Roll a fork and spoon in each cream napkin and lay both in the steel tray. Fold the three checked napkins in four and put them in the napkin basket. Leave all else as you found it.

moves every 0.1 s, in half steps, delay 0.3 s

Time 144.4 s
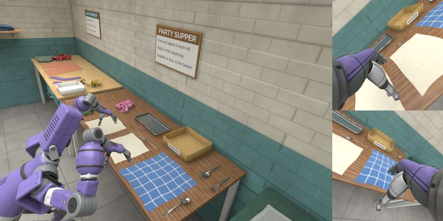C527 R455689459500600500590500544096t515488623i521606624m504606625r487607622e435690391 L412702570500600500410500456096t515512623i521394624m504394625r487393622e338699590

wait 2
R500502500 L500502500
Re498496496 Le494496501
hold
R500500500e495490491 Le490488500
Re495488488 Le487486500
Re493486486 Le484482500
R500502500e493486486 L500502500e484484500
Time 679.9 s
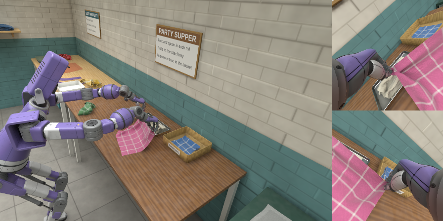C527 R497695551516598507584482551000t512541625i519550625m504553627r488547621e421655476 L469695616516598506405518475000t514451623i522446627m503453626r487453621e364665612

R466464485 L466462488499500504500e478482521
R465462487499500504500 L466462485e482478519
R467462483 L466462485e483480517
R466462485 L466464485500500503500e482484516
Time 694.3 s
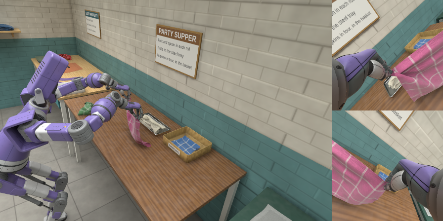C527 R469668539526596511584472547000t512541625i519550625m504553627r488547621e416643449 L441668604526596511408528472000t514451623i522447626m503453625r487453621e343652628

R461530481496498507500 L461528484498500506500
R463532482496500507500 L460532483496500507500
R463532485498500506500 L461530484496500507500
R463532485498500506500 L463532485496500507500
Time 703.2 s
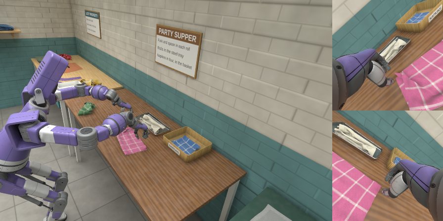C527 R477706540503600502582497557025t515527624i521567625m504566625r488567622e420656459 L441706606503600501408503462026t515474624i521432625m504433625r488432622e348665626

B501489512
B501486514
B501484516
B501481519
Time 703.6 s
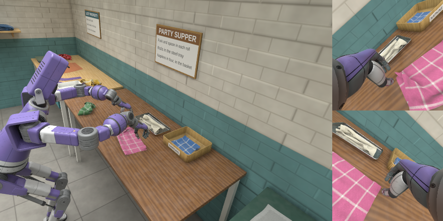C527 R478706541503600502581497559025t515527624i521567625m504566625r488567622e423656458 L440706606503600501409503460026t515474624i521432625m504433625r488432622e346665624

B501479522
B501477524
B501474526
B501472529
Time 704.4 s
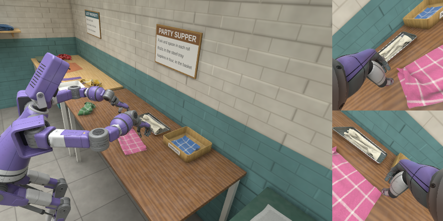C527 R481706547502600502572497569025t515527624i521567625m504566625r488567622e437656458 L435706607503600502415504448026t515474624i521432625m504433625r488432622e339665612

B502464537
B503462538
B503460540
B503460541
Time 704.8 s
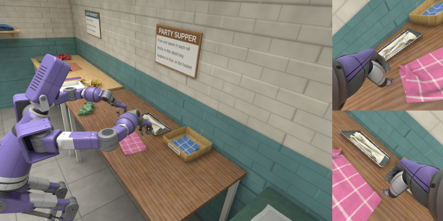C527 R483706553502600503565497576025t515527624i521567625m504566625r488567622e449656459 L431706607503600502421504439026t515474624i521432625m504433625r488432622e335665602

L500500500 B503459542
B503459543
B502459542
B502459542
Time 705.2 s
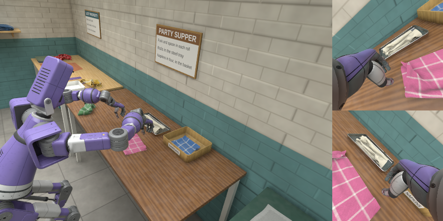C527 R484705559502600503555497584025t515527624i521567625m504566625r488567622e462656462 L426706606503600502429504430026t515474624i521432625m504433625r488432622e332665590

B503459542
B503459542
B503460541
B502460541
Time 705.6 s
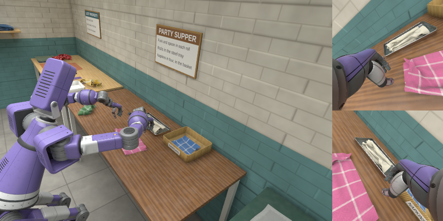C527 R485705565501600503544497590025t515527624i521567625m504566625r488567622e475656466 L421706605502600503438504422026t515474624i521432625m504433625r488432622e330665577

B502461540
B502462539
B503463538
B503464536
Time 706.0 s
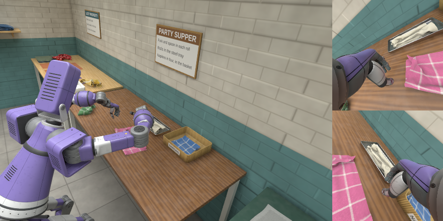C527 R485706571501600503533497594025t515527624i521567625m504566625r488567622e486656472 L417706603502600503448504415026t515474624i521432625m504433625r488432622e329665564

B502466535
B501468533
B501470531
B502471530
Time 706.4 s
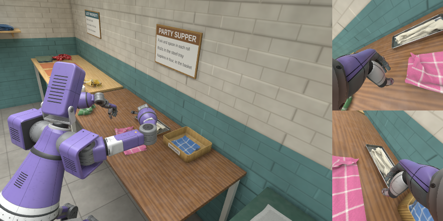C527 R484706577501600503523497597025t515527624i521567625m504566625r488567622e496656479 L413706602501600503457503410026t515474624i521432625m504433625r488432622e330665553

B502473528
B501475525
B501478522
B501481520
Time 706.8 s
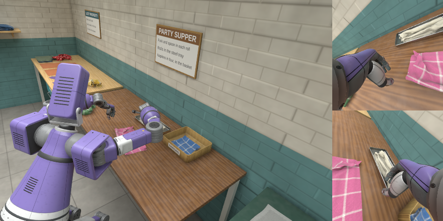C527 R483706582500600503514497599025t515527624i521567625m504566625r488567622e504656484 L410706600501600503465503406026t515474624i521432625m504433625r488432622e332665545

B501483518
B500485515
B500488512
B500491509
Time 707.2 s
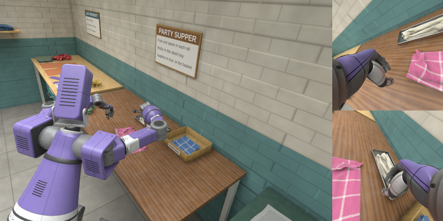C527 R482706585500600503508497600025t515527624i521567625m504566625r488567622e509656489 L408706598501600503471503404026t515474624i521432625m504433625r488432622e333665539

B501494506
hold
hold
hold
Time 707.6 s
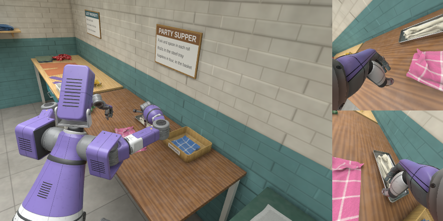C527 R481706586500600503505497600025t515527624i521567625m504566625r488567622e511656491 L407706598501600503474503404026t515474624i521432625m504433625r488432622e334665536

hold
R497502500500496500500t500494500i500506500m500507500r500506500 L506502492500498500500t500506500i500495500m500494500r500494500
R493504499500492503500t500488500i500512500m500512500r500511500 L512504482501494498500t500511500i500489500m500489500r500489500
R487506497500488503500t500486500i500514500m500514500r500514500 L520506470500490497500t500514500i500487500m500487500r500488500
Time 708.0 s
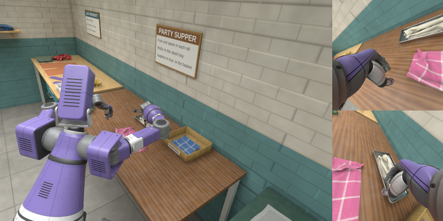C527 R481706586500600503505497600025t515527624i521567625m504566625r488567622e511656491 L407706598501600503474503404026t515474624i521432625m504433625r488432622e334665536

R483508496500486503500 L523508462500488497500i500491500r500491500
R481510495500484503500 L530510457500488497500
R479512494502482504500 L532512454501486496500
R479514491502480504500 L532514454501486496500
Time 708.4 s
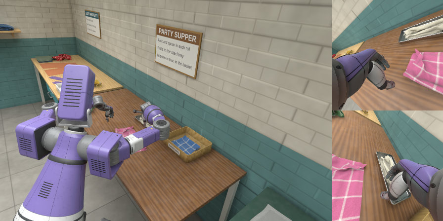C527 R479707586498600504497496600053t515513624i521581625m504581625r488581622e511657491 L411707592502600504480504402053t515487624i521419625m504419625r488419622e335666536

R478514489501480506500 L532514454500486497500
R479516488499482504500 L533516457500486497500
R479516488500482503500 L533516457500484497500e531506507
R480516484500480503500 L534516455500482497500
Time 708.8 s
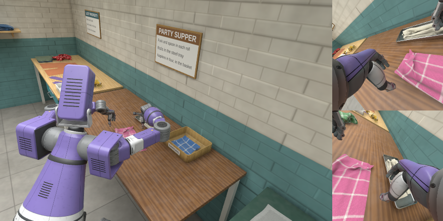C527 R474709584495600504484495599056t515511624i521582625m504582625r488582622e512660490 L418709583505600505490505401056t515489624i521418625m504418625r488417622e339668537

R478516479499478504500 L538516454500480497500
R476518478497478503500 L539520452498476496500
R475520474497476503500 L542520452498474496500
R475522474497476503500 L541522453500474497500
